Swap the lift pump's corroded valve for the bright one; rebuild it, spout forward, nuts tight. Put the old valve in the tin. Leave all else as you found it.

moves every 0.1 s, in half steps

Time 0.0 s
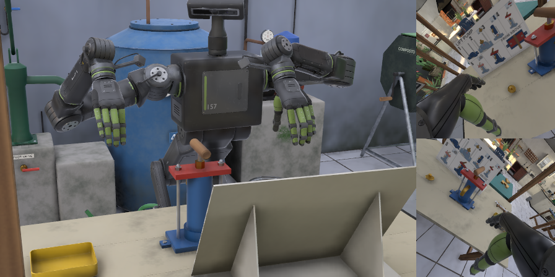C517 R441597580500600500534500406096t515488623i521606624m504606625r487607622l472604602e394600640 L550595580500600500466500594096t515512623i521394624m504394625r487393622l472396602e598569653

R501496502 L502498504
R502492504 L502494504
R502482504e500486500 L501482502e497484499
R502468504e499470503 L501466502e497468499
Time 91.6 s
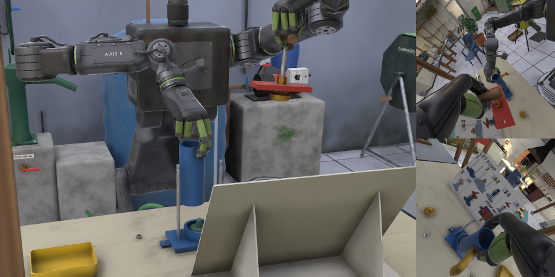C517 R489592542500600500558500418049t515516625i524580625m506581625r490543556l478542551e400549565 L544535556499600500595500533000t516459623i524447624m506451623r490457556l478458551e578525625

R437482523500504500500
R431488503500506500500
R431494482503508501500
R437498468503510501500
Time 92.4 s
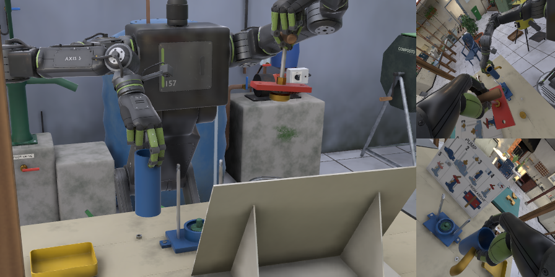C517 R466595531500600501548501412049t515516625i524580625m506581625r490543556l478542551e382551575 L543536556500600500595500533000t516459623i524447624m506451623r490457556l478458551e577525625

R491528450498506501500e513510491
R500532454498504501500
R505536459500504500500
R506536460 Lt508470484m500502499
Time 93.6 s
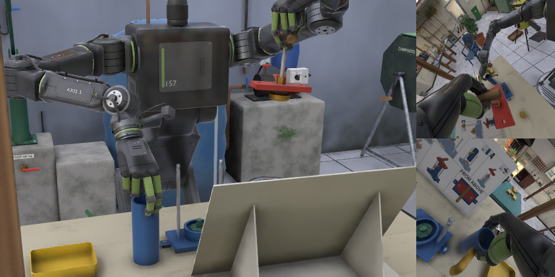C517 R466615513500600500542500409049t515516625i524580625m506581625r490543556l478542551e388559570 L543535556500600500595500533000t515459623i524447624m506450623r490457556l478458551e578525625

R500492504
Rt502537488
hold
hold
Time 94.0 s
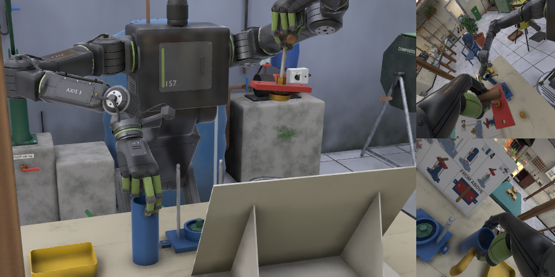C517 R466615513500600500542500409049t515516624i524579625m506581625r490543556l478542551e388559571 L543535556500600500595500533000t515459623i524447624m506450623r490457556l478458551e578525625

hold
hold
hold
R501496506t501520497i499490499m500490499
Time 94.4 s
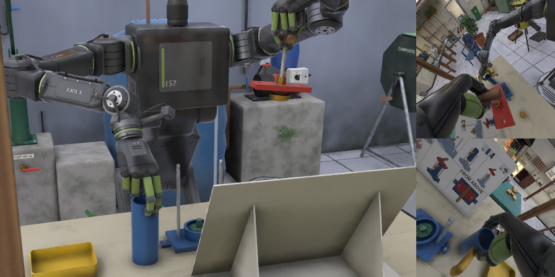C517 R466615513500600500542500409049t515516624i524579625m506581625r490543556l478542551e388559571 L543535556500600500595500533000t515459623i524447624m506450623r490457556l478458551e578525625

Rt500500501i500499500m500499500
R500494504t500498500i500502500m500502500
R500494504500500500500t500497500i500504500m500504500
Rt501489499i500511500m500511500r500499502l500499501
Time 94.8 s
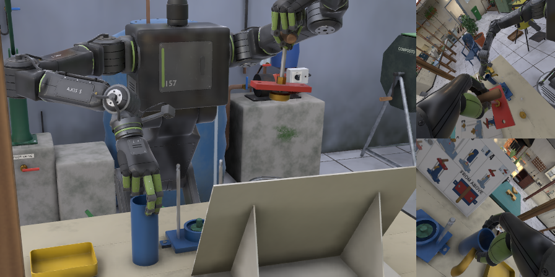C517 R466614513500600500542500409056t514512625i524583625m506585625r490543556l478542551e388559571 L543535556500600500595500533000t515459623i524447624m506450623r490457556l478458551e578525625

Rt501485499i500516500m500516500r500497503l501498505
R499500503t501489500i500510500m500512500r500498506l500499503
Rt500496500i500502500m500502500r500499504l501498506
R499492503m500495500r500500503
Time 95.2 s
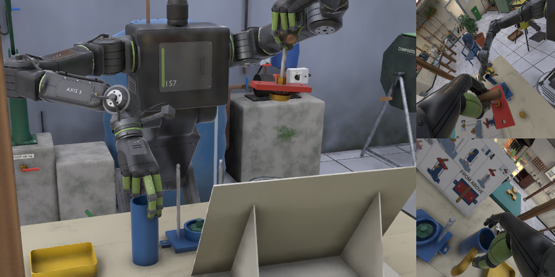C517 R466614513500600500542500409081t515500624i524594626m506597626r490540561l478540555e388559571 L543535556500600500595500533000t515459623i524447624m506450623r490457556l478458551e577525625

R500478504r500500502
R499456503t500501500r500500502l500500502
R499438503r500500502e502472499 Le495498498
R499436503r500500502
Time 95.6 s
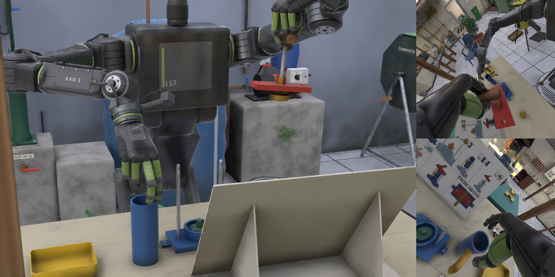C517 R466605513500600500543500410077t515501624i524593626m506592626r490540564l478539559e388556571 L543535556499600500595500533000t515459623i524447624m506450623r490457556l478458551e577525625

R500448504r500500502
R499468503r500500502
R501486502
hold
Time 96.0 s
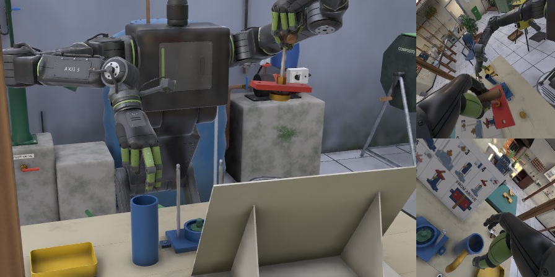C517 R466599513500600500543500410076t515501624i524593626m506592626r490540566l478539559e388553571 L543535556500600500595500533000t515459623i524447624m506450623r490457556l478458551e577525625

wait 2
R500496504
hold
Rt500499500i498502500m500494499
Rt500495500i496506500m499477491
Rt500490499i493510499m499457470
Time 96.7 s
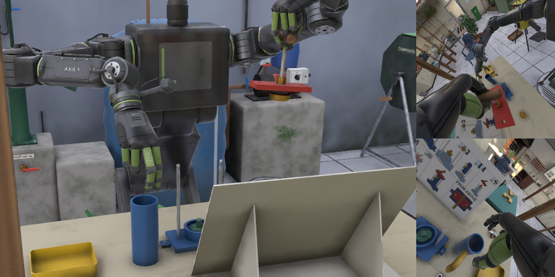C517 R466599513500600500543500410075t515500624i522595626m506584624r490540566l478539559e388553571 L543535556500600500595500533000t515459623i524447624m506450623r490457556l478458551e577525625

Rt500489499i493510498m500459455
Rt500492499m501476463 Lt507470485m500502500
Rt500496499
Rm500498493
